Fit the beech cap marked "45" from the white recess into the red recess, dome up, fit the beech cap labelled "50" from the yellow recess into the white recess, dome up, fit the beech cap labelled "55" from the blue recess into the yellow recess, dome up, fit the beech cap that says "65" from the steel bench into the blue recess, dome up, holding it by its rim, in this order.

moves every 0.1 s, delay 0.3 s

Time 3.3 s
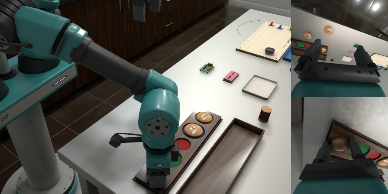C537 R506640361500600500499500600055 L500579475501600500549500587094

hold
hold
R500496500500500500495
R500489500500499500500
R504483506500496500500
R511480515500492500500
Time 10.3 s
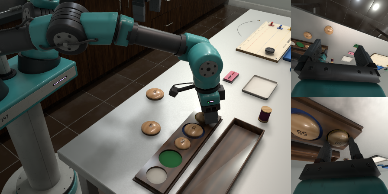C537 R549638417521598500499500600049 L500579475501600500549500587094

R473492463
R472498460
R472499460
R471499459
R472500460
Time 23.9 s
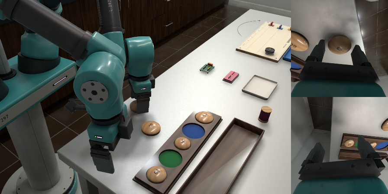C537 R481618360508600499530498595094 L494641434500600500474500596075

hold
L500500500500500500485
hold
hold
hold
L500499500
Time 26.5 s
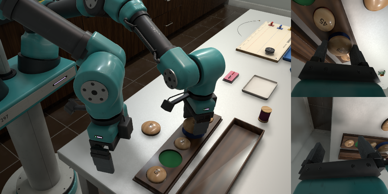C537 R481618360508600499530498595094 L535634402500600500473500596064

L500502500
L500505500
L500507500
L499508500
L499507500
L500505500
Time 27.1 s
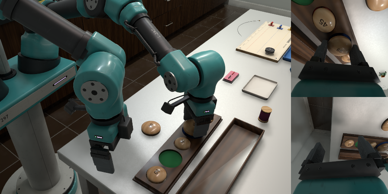C537 R481618360508600499530498595094 L535636401500600500473500596064

L501503500
hold
hold
hold
L500500500500500500510
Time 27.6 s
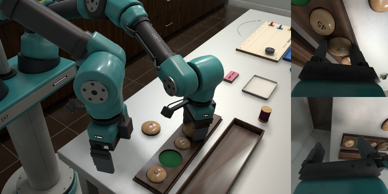C537 R481618360508600499530498595094 L535639401500600500473500596064

L500500500500500500508
hold
hold
L500496501
L499487501
L497475505500500500522
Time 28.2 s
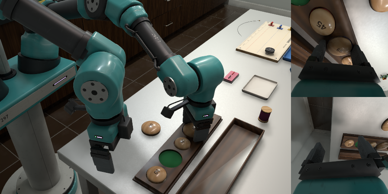C537 R481618360508600499530498595094 L535639401500600500473500596072

L493466514
L488463525
L484468533
L483472535
L484478532
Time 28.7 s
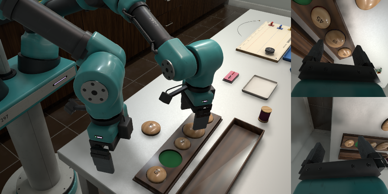C537 R481618360508600499530498595094 L533628406500600500473500596087

L487484526
L492489517
L495494510
hold
hold
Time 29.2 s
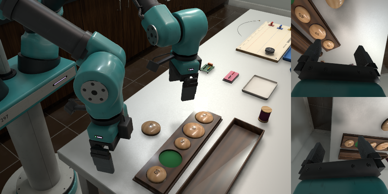C537 R481618360508600499530498595094 L525616422500600500473500596094

hold
hold
hold
hold
hold
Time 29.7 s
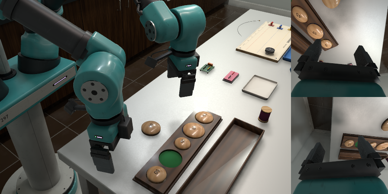C537 R481618360508600499530498595094 L524614424500600500473500596094

hold
hold
hold
hold
hold
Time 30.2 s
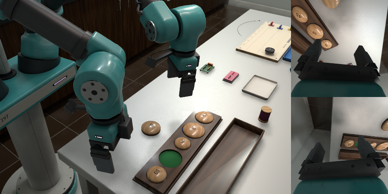C537 R481618360508600499530498595094 L524615424500600500473500596094

done
